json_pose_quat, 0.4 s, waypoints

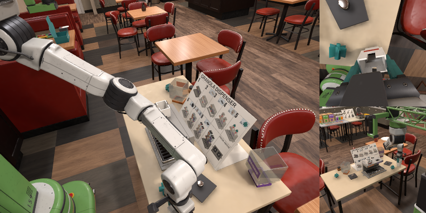R 698 -435 845, 0 0 -100, 32 -95 0, 69. Base. Camera 608 -689 1549, 18 75 -63, 95 -30 -9
{"arm": {"position": [0.698, -0.435, 0.845], "rotation": [0.000, 0.986, 0.164, 0.000], "gripper": 0.069}, "base": [0.000, 0.000, 0.000]}

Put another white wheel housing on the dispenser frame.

{"arm": {"position": [0.698, -0.432, 0.869], "rotation": [0.000, 0.989, 0.147, 0.000], "gripper": 0.059}}
